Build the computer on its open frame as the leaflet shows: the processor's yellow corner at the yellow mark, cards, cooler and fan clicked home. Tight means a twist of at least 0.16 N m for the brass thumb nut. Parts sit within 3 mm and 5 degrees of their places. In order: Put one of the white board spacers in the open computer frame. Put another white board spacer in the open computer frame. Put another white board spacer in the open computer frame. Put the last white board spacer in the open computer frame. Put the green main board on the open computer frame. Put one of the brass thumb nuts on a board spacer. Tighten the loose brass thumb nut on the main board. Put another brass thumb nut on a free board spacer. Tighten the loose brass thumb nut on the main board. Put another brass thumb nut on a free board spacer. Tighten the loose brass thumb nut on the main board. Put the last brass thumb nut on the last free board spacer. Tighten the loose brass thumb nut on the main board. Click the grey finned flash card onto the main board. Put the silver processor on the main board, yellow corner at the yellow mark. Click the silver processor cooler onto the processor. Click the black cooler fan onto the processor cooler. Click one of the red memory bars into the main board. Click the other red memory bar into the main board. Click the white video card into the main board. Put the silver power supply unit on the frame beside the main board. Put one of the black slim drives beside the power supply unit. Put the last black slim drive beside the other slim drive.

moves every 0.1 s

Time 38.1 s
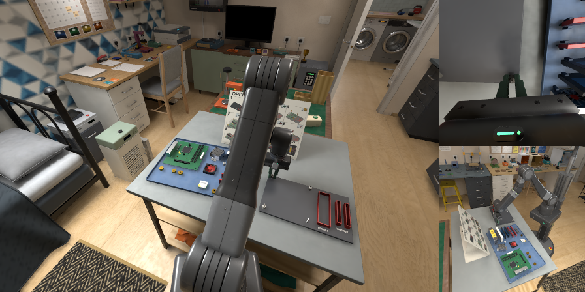C541 R561681402500600500404500528012e528546360

R500507499
hold
hold
hold
R499499499500500500514
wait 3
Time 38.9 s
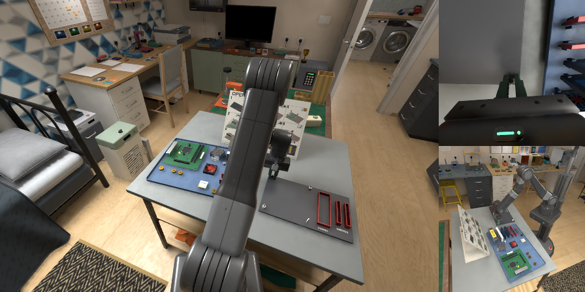C541 R562682402500600500404500528012e528547361

hold
hold
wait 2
R499490499
R499479500
R496467501501502500500
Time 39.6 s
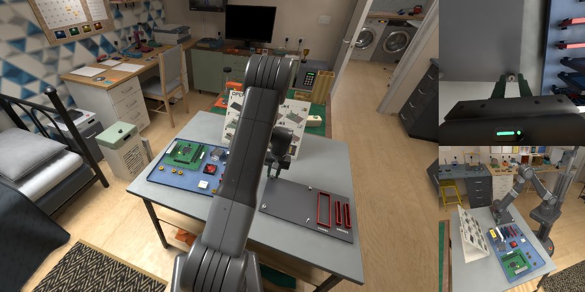C541 R562678402500600500404500528026e527544359

R491462502500505500500
R477463508500512500500
R462469516500519500500
R451481521500525500500
R447493522500529500500
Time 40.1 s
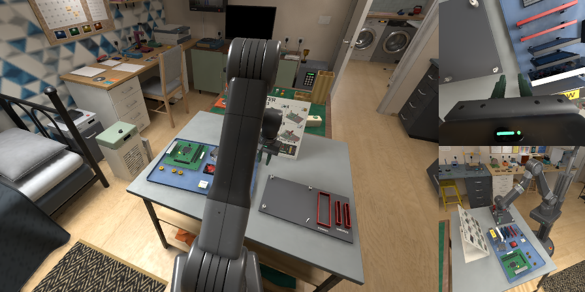C541 R550662408500600500413500549026e515535353

R445499522500530500500
R445499523500529500500
R445499523500529501500
R447500521501528501500
R454501519501525500500
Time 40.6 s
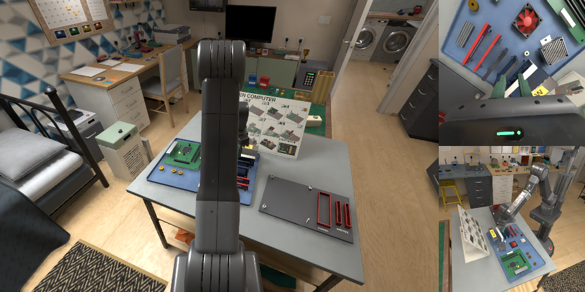C541 R520661420500600500451500587026e499537358

R463504515500521500500
R477510509500513501500
R489514504501506501500
R496510501
hold
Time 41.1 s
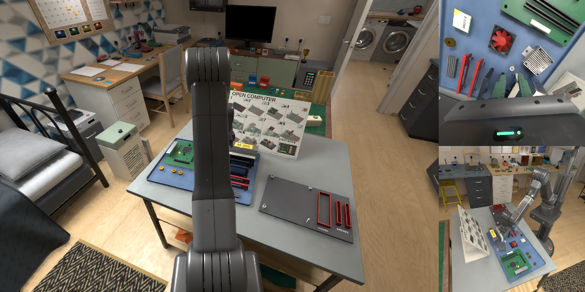C541 R506666426500600500476500597026e493542362

R500499499500500500500
hold
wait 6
R501500499
hold
R501499499
